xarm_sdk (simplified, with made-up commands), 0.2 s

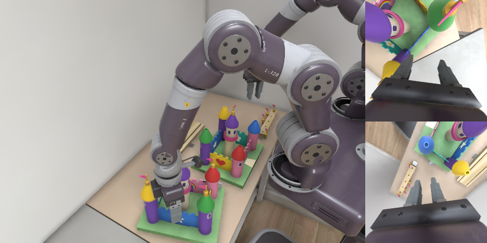R 405 -156 235, 0 1 -100, 54 84 1, 26. L 271 420 171, -1 -1 -100, -92 40 0, 64. Base. Camera -78 678 784, 60 -54 -59, -68 -73 -3
right.set_servo_cartesian([404.7, -155.7, 235.0, 179.4, -0.2, 147.6])
right.set_gripper_position(235)
left.set_servo_cartesian([271.3, 419.8, 170.9, 179.7, -0.5, -113.5])
left.set_gripper_position(582)
base.move(0.0, 0.0, 0.0)

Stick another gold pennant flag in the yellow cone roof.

right.set_servo_cartesian([410.0, -200.1, 204.3, 180.0, 0.6, 156.0])
left.set_servo_cartesian([271.3, 419.7, 170.9, 179.7, -0.4, -113.5])
base.move(0.1, -0.2, 0.0)
